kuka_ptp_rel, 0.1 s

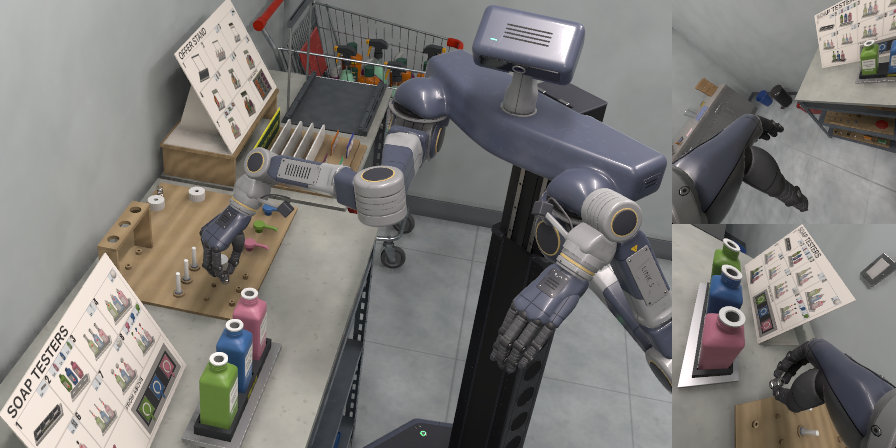R joints -32 93 103 106 -51 -73 -90, 500 -297 152, 1 0 -100, 100 9 1, 8, tips 15 33 124, 25 58 126, 7 56 125, -10 42 57, -22 41 52. L joints 79 81 -30 116 87 -116 26, 349 352 380, 0 0 -100, -100 0 0, 96, tips 15 12 123, 21 -106 124, 4 -106 125, -13 -107 122, -28 -104 102. Torso joints 635. Base. Camera 1238 943 1286, -52 -63 -57, -80 60 6

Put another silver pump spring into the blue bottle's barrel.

R: PTP_REL {A1 -3.42, A2 1.45, A3 -1.62, A4 -1.06, A5 -2.37, A6 1.48, A7 4.12}
R: GRIP(0.0)
